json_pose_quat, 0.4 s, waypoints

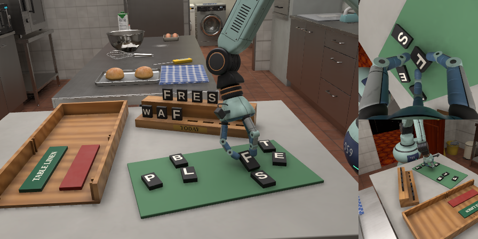R 403 26 49, -19 42 -89, 36 -81 -46, 40, tips 0 -28 146, 25 13 146, -25 14 146. Base. Camera 596 841 481, -2 -93 -37, -100 4 -4
{"arm": {"position": [0.403, 0.026, 0.049], "rotation": [0.233, -0.949, -0.204, 0.050], "gripper": 0.040, "thumb": [0.000, -0.028, 0.146], "index": [0.025, 0.013, 0.146], "middle": [-0.025, 0.014, 0.146]}, "base": [0.000, 0.000, 0.000]}

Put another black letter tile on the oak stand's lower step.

{"arm": {"position": [0.393, 0.047, 0.089], "rotation": [0.027, -0.978, -0.208, 0.009], "gripper": 0.038, "index": [0.023, 0.013, 0.146], "middle": [-0.024, 0.014, 0.147]}}
